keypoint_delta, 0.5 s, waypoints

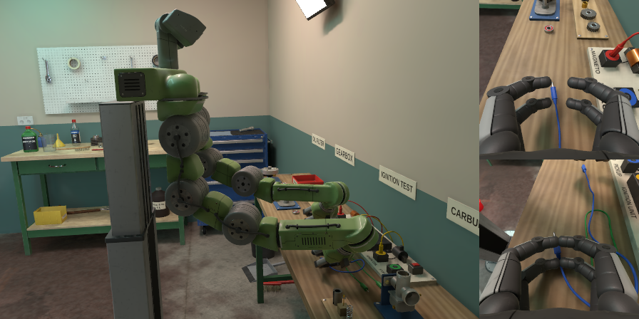R 253 557 1127, -17 65 75, 98 0 22, 0, tips 18 -6 131, 18 5 132, -18 7 131, -18 -6 129. L 286 534 1421, -6 64 77, 100 0 8, 21, tips 18 19 131, 18 -19 131, -18 -19 131, -18 19 131. Base. Camera 585, -1 20 98, 100 3 0

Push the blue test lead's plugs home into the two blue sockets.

R500510500500500500500500500t500505497i500492495m500495496r500503498 L499499501504501500496502499t500501501i500500500m500500500r500500500 B500500500
